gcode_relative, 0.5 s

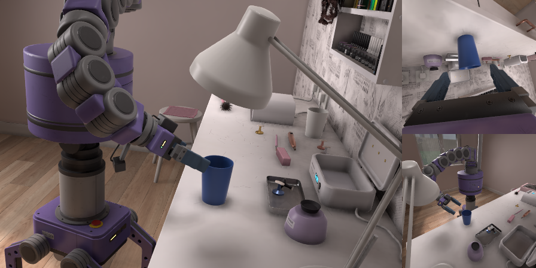R 538 -327 127, 53 67 -52, -79 62 0, 94. Base. Camera 817 -1061 463, -31 89 -34, 93 36 9

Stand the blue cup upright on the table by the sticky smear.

G91 G1 X1.1 Y2.3 Z1.4 A-0.1 B0.0 C-0.1 S94.0
